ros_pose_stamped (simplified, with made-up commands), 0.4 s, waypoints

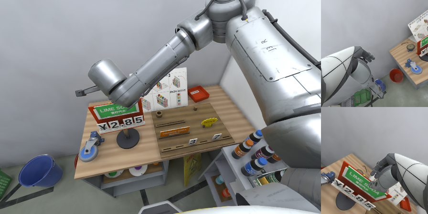R 578 104 1203, 9 3 -100, 98 15 10, 18, tips 16 33 134, 25 67 135, 6 67 136, -11 66 131. L 419 530 1414, 0 0 -100, -100 0 0, 104, tips 9 10 133, 25 -112 135, 7 -113 135, -11 -113 131. Base. Head -12 48. Camera 133 -13 1607, 65 -14 -75, -21 -98 0
right_pose: {position: {x: 0.5779, y: 0.1037, z: 1.2029}, orientation: {x: 0.652, y: 0.756, z: 0.042, w: 0.025}}
right_gripper: {position: 0.0180}
right_thumb: {thumb_x: 0.0156, thumb_y: 0.0327, thumb_z: 0.1341}
right_index: {index_x: 0.0250, index_y: 0.0668, index_z: 0.1353}
right_middle: {middle_x: 0.0063, middle_y: 0.0671, middle_z: 0.1355}
right_ring: {ring_x: -0.0113, ring_y: 0.0659, ring_z: 0.1307}
left_pose: {position: {x: 0.4188, y: 0.5303, z: 1.4141}, orientation: {x: 0.707, y: -0.707, z: 0.000, w: 0.001}}
left_gripper: {position: 0.1037}
left_thumb: {thumb_x: 0.0088, thumb_y: 0.0099, thumb_z: 0.1331}
left_index: {index_x: 0.0249, index_y: -0.1125, index_z: 0.1348}
left_middle: {middle_x: 0.0065, middle_y: -0.1126, middle_z: 0.1353}
left_ring: {ring_x: -0.0113, ring_y: -0.1133, ring_z: 0.1313}
base: {forward: 0.0000, left: 0.0000, turn_left: 0.000}
head: {pan: -0.209, tilt: 0.839}

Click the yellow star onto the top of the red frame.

right_pose: {position: {x: 0.5537, y: 0.1030, z: 1.2226}, orientation: {x: 0.653, y: 0.756, z: 0.041, w: 0.025}}
right_gripper: {position: 0.0182}
right_thumb: {thumb_x: 0.0161, thumb_y: 0.0337, thumb_z: 0.1342}
right_index: {index_x: 0.0250, index_y: 0.0672, index_z: 0.1354}
right_middle: {middle_x: 0.0063, middle_y: 0.0675, middle_z: 0.1356}
right_ring: {ring_x: -0.0113, ring_y: 0.0679, ring_z: 0.1313}
left_pose: {position: {x: 0.4181, y: 0.5304, z: 1.4143}, orientation: {x: 0.707, y: -0.707, z: 0.000, w: 0.002}}
